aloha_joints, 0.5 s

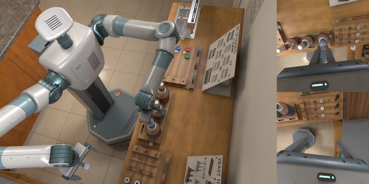R joints -10 123 12 124 118 -73 36, 427 -431 383, 0 0 -100, 0 -100 0, 128. L joints 104 7 -100 94 -76 81 -80, 554 -73 291, 0 0 -100, 26 -97 0, 22. Torso joints 743. Base. Camera 819 -334 1345, -34 31 -89, 84 52 -14
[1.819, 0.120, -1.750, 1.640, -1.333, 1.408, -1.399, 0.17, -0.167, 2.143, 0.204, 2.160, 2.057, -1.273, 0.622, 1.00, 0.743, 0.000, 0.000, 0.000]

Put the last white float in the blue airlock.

[1.786, 0.118, -1.781, 1.651, -1.371, 1.371, -1.386, 0.00, -0.166, 2.143, 0.204, 2.160, 2.057, -1.273, 0.623, 1.00, 0.743, 0.000, 0.000, 0.000]
